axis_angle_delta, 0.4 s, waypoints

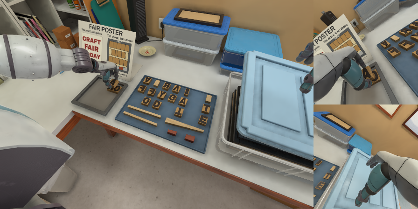R 651 -168 1199, 0 0 -100, 100 0 0, 119, tips 21 -14 152, 30 130 154, 6 130 155. L 572 569 870, 2 0 -100, -99 -14 -3, 28, tips 22 -24 153, 22 -90 154, 9 -56 78. Camera 163 37 1466, 52 30 -80, 50 -87 0

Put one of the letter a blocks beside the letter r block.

right position: 0.0 0.0 0.0; rotation: -0.93 -0.28 -0.21 0.2; thumb: 0.0 0.0 0.0; index: 0.0 0.0 0.0; middle: 0.0 0.0 0.0
left position: -0.6 6.8 -2.0; rotation: -0.13 -0.81 -0.57 0.7; gripper: 1.3; thumb: 0.1 -1.2 -0.2; index: 0.2 1.1 -0.1; middle: 0.0 0.0 0.0
